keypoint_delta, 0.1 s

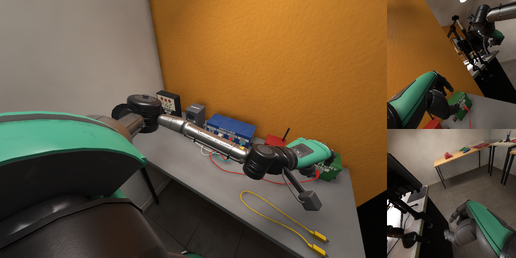R 696 313 66, 62 63 47, 50 15 -86, 10, tips 15 29 124, 15 65 125, 7 44 74, -10 40 66, -21 39 60. L 338 347 233, 63 77 10, -72 63 -29, 18, tips 15 -24 124, 15 -70 126, 6 -44 75, -10 -40 66, -21 -40 59. Base. Head 43 38. Camera 552, -2 64 77, 100 3 0

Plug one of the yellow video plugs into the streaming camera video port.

R500500500498499504502500496t500500500i500499500m500500500r500500500l500500500 L506519491479509446484521473t500500500i500500500m500500500r500500499l499500499 B500500500
